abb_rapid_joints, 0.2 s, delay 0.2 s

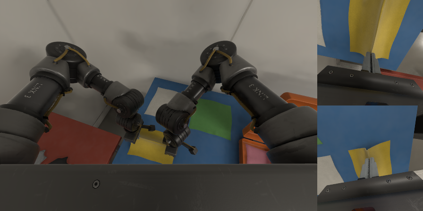R joints 85 -6 -121 131 -69 -24 152, 264 -63 78, 0 0 -100, -95 31 0, 2. L joints 84 9 -118 129 -70 -23 -81, 320 111 78, 1 -1 -100, -95 30 -1, 2. Torso joints 809. Base. Head 0 57. Camera 120 0 691, 54 0 -84, 0 -100 0
T_ROB_R: MoveAbsJ [84.8,-5.8,-121.2,131.3,-69.3,-23.9,151.9], vmax, fine, tool0;
T_ROB_R: g_MoveTo 2.3;
T_ROB_L: MoveAbsJ [84.1,9.3,-117.7,128.7,-70.3,-22.6,-80.7], vmax, fine, tool0;
T_ROB_L: g_MoveTo 2.1;
Set_torso [809.1];
Set_base [0.0,0.0,0.0];
Set_head [-0.1,57.3];

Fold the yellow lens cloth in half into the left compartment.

T_ROB_R: MoveAbsJ [91.7,-6.0,-114.9,131.5,-69.5,-15.1,154.9], vmax, fine, tool0;
T_ROB_R: g_MoveTo 3.7;
T_ROB_L: MoveAbsJ [92.7,13.5,-116.5,129.9,-67.7,-13.8,-87.6], vmax, fine, tool0;
T_ROB_L: g_MoveTo 0.6;
Set_torso [810.5];
